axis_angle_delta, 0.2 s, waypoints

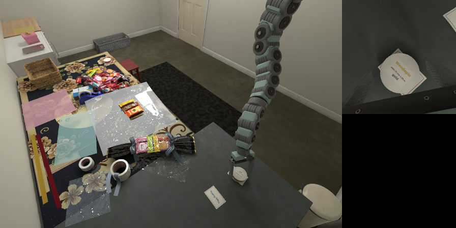R 594 161 48, 26 26 -93, 72 -70 0, 110. Base. Camera 1156 47 976, -58 -37 -73, -54 84 0

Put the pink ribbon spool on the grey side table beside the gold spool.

position: -0.3 -0.9 4.5; rotation: -0.16 0.10 -0.98 1.4
base: 0.0 0.0 0.0
